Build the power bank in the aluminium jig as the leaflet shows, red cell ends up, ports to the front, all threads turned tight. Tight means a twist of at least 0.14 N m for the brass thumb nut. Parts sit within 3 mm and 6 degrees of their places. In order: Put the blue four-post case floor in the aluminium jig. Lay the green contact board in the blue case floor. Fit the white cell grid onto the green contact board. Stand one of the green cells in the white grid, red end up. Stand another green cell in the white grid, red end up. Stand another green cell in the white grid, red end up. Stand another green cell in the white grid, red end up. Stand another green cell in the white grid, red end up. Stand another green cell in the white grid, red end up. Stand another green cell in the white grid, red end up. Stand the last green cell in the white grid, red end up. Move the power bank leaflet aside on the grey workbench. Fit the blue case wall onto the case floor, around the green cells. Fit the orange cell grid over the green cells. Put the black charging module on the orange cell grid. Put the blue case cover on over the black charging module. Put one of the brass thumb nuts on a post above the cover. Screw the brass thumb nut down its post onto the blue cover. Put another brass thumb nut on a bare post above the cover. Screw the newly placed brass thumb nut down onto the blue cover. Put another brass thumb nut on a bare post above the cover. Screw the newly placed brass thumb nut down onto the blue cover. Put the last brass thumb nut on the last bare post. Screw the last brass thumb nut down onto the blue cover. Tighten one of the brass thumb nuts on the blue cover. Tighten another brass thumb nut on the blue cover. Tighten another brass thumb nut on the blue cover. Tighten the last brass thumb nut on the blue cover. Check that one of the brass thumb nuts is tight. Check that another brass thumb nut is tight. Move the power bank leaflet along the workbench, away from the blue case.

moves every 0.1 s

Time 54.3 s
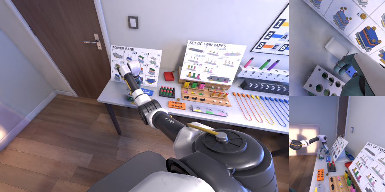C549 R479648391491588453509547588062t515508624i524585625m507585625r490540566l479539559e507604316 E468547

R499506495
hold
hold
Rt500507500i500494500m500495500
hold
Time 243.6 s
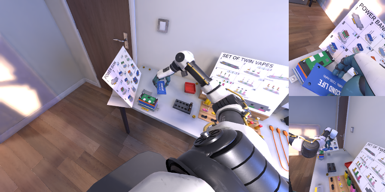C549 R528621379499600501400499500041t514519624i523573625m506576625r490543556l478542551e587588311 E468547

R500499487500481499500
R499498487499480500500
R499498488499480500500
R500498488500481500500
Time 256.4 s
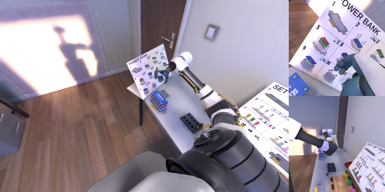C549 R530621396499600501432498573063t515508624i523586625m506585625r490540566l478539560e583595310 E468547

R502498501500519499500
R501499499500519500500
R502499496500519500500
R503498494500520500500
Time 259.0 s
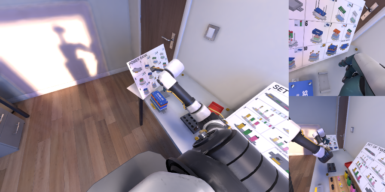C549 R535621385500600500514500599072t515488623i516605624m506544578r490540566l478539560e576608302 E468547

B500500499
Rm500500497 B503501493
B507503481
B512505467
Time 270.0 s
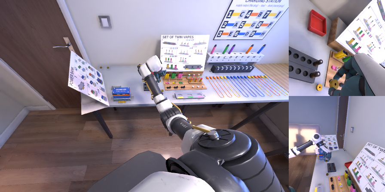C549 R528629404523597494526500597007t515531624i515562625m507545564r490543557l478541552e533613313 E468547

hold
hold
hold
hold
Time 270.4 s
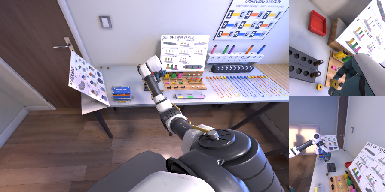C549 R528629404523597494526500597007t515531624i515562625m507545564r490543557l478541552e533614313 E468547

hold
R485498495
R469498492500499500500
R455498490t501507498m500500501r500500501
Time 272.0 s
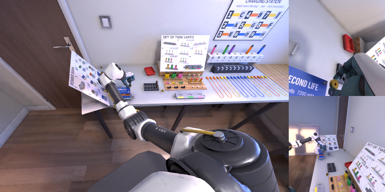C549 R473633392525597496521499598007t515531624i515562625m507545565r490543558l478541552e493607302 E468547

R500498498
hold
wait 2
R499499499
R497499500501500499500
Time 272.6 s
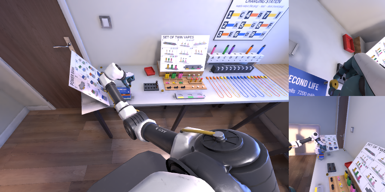C549 R473633392525597496521499598007t515531624i515562625m507545565r490543558l478541552e493607302 E468547

R495500500
R493500500500500499500
R494501499
R496500499500500499500
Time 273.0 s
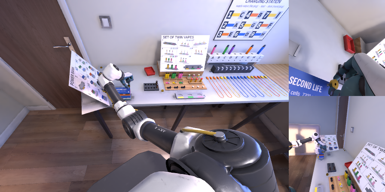C549 R471634393526596496521498598007t515531624i515562625m507545565r490543558l478541552e491606303 E468547

hold
R499499500
R500501499
R500502499
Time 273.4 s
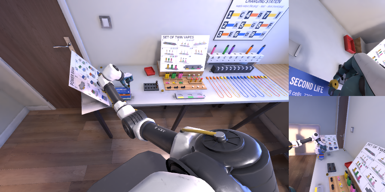C549 R471634393527596496521498598007t515531624i515562625m507545565r490543558l478541552e491606303 E468547

R500502498
R500502499
R500502499
R500501499
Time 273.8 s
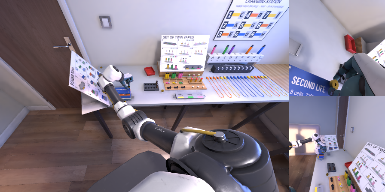C549 R471636393527596496521498598008t515531624i515562625m507545565r490543558l478541552e491606303 E468547

R500498499t501509498
Ri501493498m500500499r500500499
hold
Rl501500499
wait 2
Rt501505499i501496499
Rt500501500i500499500l500500501
Rt500498500i500502500
Rt500496500i500504500
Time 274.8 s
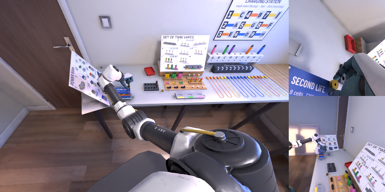C549 R471636393527596496521498598009t515530624i516562625m507545564r490542557l478541552e491606303 E468547

Ri500504500
hold
Rm500500502r500500502l500499502
Ri500501500m500499507r500500504l501498503
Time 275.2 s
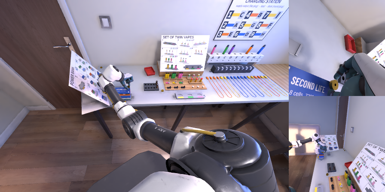C549 R471636393527596496521498598014t515527624i516566625m507545564r490542558l478541553e491606302 E468547

R500498498501500503500m500498508r500500504l500499502
R502498498502500510500m500498505r500498505l501498503
R504498498502500516500m499500503l501499503
R505498498503500519500r500498503l501499503
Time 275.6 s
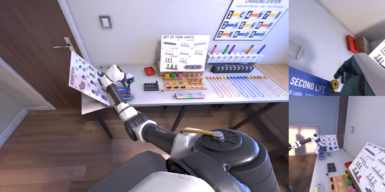C549 R471636393515599498521499598014t515526624i516567625m507542572r490541563l479539557e494610301 E468547

R504498498503500516500m500501502r500500502
R501498498i499500500r500500502l500500502
R499498499500500502500m500500502
R499498499
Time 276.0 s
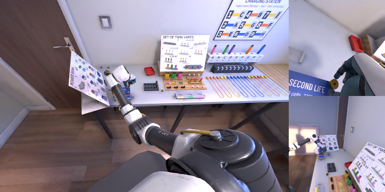C549 R471636393500600500521500598014t515526624i515568626m507543574r490540566l479538559e498613300 E468547

hold
Rt500505500i501495500
hold
Ri500494500
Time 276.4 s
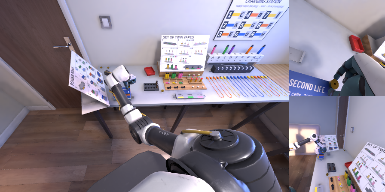C549 R471636393500600500521500598010t515529624i516564626m506543574r490540566l479539559e498613300 E468547

Rt500499500i500494500
Ri500494500
Rt500505498i501495498m500500499
Rt501511497i502490496m500500497r500500497l500501498
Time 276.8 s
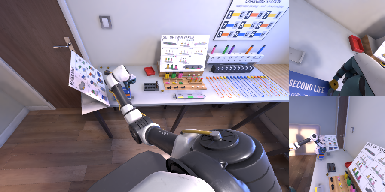C549 R471636393501600500521500598009t515529624i515561626m506543574r490540566l479539559e498613300 E468547

Rt501516496i502486495l501500497
Rm500500497r500500497l501501497
Rm500500497r500500497l501501497
Rt501513496m500500497r500500497
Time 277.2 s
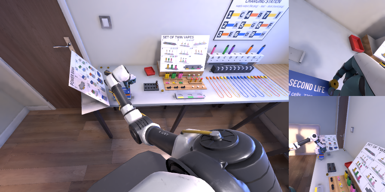C549 R471636393501600500521500598006t516531624i515561626m506543571r490540563l479539556e498613300 E468547

Ri503486495m500500497r500500497l500500498
Rm500500497r500500497l500500498
hold
Rm500500497r500501497l500501498
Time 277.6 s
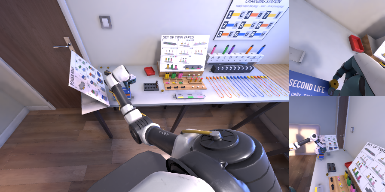C549 R471636393501600500521500598007t516531624i517561626m506544568r490540559l479540554e498613300 E468547

hold
Ri501487495m500500497l500501498
hold
Rm500501498r500501499l500501499
hold
hold
Rr499501499
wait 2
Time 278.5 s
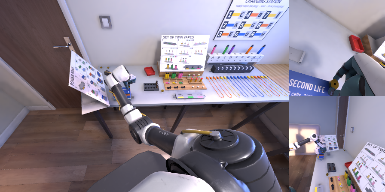C549 R471636393501600500521500598007t515531624i516561625m506545563r490543556l478542551e498613300 E468547

Rt501509497i502491497m500500501r500499501l500500501
Rt500497500i500503500m500500502r501499502
Rt499495500i501505500m500500503r501499503l500499502
Rt494497500i505503500m500500503l501499502
Rt489501500i510499500r500500502l501499502
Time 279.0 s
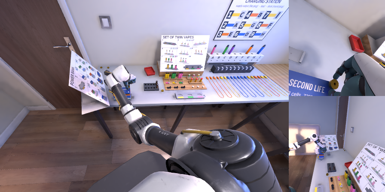C549 R471636393501600500521500598013t512527624i519565625m506544566r491541559l478541553e498613300 E468547

Rt487505500i512495500m500500502r500500502
Rt491507500i509493500l500500501
Rt499509500i502491499m500500502l500500501
Rt507513499i495488497r500500501l500500501
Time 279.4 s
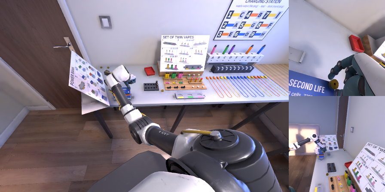C549 R471636393501600500521500598000t502535624i529556625m506544568r491541560l478541554e498613300 E468547

Rt511514498i492485495
Rt513509499i494489496
Ri495490496r500500501l500500501
Rt513509497i495490495m500500501
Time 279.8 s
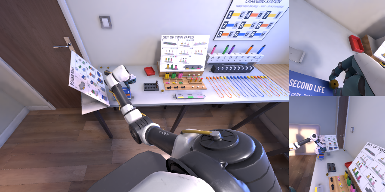C549 R471636393501600500521500598001t505535625i526557625m506544569r491541561l478541555e498613300 E468547

Rt513511497i495489495
Rt513512496i495488495
Rt512514495i495487494
hold
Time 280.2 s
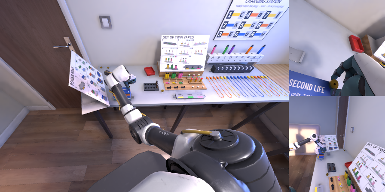C549 R471636393501600500521500598005t510532625i521559626m506544570r491541562l478541556e498613300 E468547

Rt511516494i497486494
hold
Rt504500499i498501500
Rt502497500i499504500
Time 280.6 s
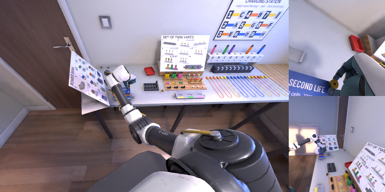C549 R471636393501600500521500598009t516530624i516562625m506544570r491541562l478541556e498613300 E468547

Rt501496500i499505500
Rt497497500i502503500
Rt490500500i508500500
Rt485504500i512496500
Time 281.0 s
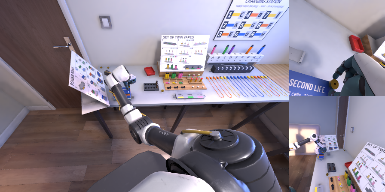C549 R471636393501600500521500598013t510527624i521565626m506545570r491541562l478541556e498613300 E468547

Rt487507500i512493500
Rt494508499i505492499
Rt504511499i498489498
Rt511514498i493486496
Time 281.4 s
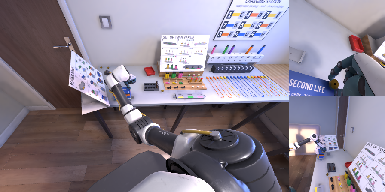C549 R471636393501600500521500598000t503536624i528556625m506545570r491541562l478541556e498613300 E468547

Rt514510499
hold
Rt512510498i494489495
Rt512510497
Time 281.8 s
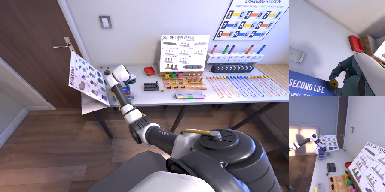C549 R471636393500600500521500598002t506534625i525557626m506545570r491541562l478541556e498613300 E468547

Rt512511496i494488494
Rt512513495i495487494
Rt513514495
Rt512516495i497486495
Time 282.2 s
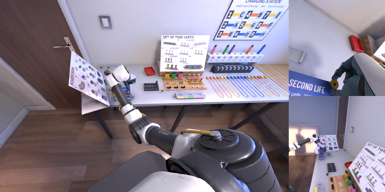C549 R471636393501600500521500598007t512531625i519560626m506545570r491541562l478541556e498613300 E468547

hold
Rt503500500i497501500
Rt502498499i499502499
Rt501496499i499504499
